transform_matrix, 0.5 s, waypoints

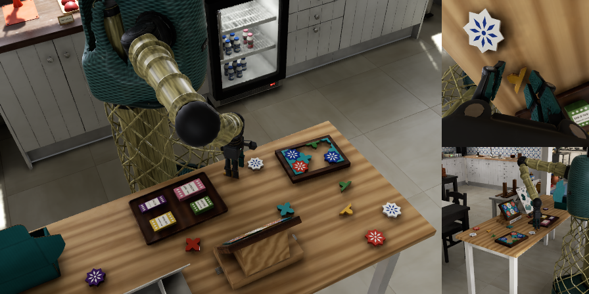R 378 -256 822, -1 0 -100, -8 -100 0, 50. Base. Camera 757 -1415 2134, -25 67 -70, 95 29 -6
matrix: 0.997 -0.082 -0.006 0.378 -0.082 -0.997 0.005 -0.256 -0.006 -0.004 -1.000 0.822; gripper: 0.050
base: 0.000 0.000 0.000

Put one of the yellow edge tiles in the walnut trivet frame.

matrix: 0.996 -0.085 -0.005 0.378 -0.085 -0.996 0.006 -0.256 -0.005 -0.006 -1.000 0.807
